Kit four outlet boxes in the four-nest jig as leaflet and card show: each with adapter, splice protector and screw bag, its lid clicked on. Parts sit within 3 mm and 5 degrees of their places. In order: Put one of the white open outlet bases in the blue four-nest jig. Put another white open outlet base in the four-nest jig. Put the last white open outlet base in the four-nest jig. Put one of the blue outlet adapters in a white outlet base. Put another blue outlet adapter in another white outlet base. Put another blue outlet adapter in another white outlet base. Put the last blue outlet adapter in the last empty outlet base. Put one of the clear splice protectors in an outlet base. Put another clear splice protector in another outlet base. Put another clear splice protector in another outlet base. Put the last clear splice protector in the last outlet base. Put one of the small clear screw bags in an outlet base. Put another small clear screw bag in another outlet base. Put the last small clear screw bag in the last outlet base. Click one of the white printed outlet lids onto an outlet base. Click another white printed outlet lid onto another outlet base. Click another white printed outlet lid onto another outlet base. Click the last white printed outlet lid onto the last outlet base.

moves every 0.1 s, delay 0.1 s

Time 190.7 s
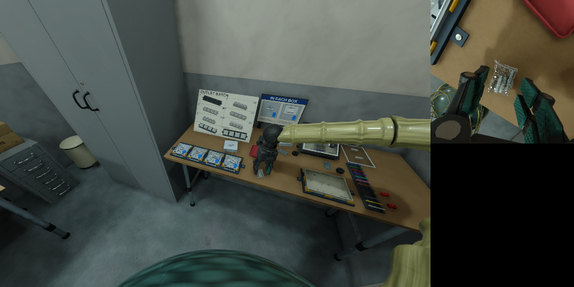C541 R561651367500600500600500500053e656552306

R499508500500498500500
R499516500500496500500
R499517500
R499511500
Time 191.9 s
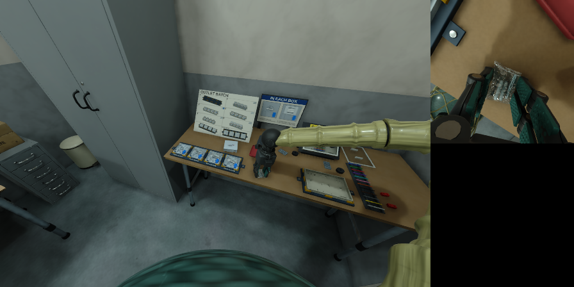C541 R560656367500600500600500504031e655554308

R500503500
hold
hold
hold
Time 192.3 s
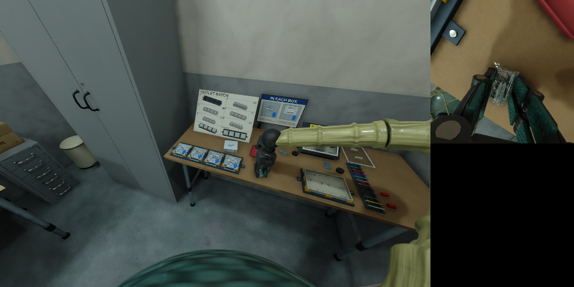C541 R560656367500600500600500504031e655554308

hold
hold
hold
hold
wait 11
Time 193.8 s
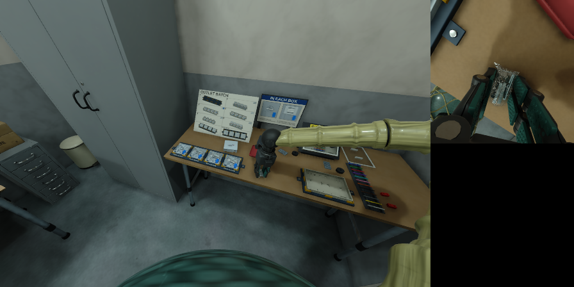C541 R560656367500600500600500504031e655554308

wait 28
R500501500
R500499500
R500497500
R499493500
R498484501
R495476502500499500500e501493497
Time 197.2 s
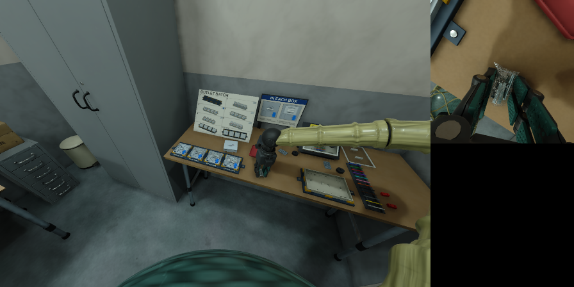C541 R560654367500600500600500504031e655552307

R486468506500496500500
R475465511500492500500
R463472516500489500500
R455483519500487500500
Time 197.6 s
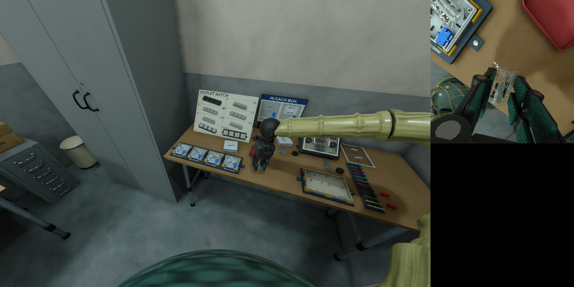C541 R553641371500600500599500512031e648546312

R452493522500486500500e461493537
R450498522500486500500e458497538
R450500521500486500500e457499536
R449499522500485500500
